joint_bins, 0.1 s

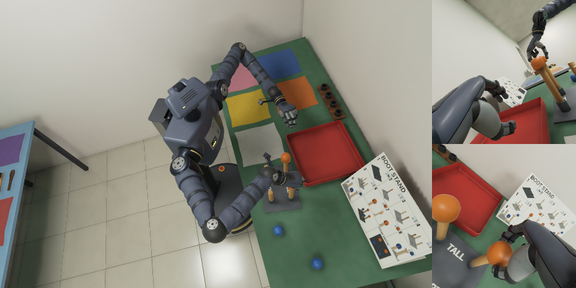R joints 106 47 -107 117 69 -54 50, 520 -113 213, -1 -1 -100, 87 49 -1, 41, tips 15 17 124, 24 74 125, 6 72 125, -10 43 56, -22 42 50. L joints 16 86 -54 115 -143 -32 -147, 444 242 156, 44 -64 -63, -48 43 -77, 44, tips 15 -17 124, 23 -76 125, 6 -77 125, -10 -40 66, -22 -39 59. Torso joints 700. Base. Camera 599 -632 1489, -33 43 -84, 93 31 -21

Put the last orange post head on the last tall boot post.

127 128 128 128 126 129 129 67 128 128 128 128 128 128 128 128 128 128 128 128 128 128 128 128 128 128 128 128 128 128 118 128 128 128 128 128 128 128 128 128 128 128 128 128 128 128 128 128 128 128
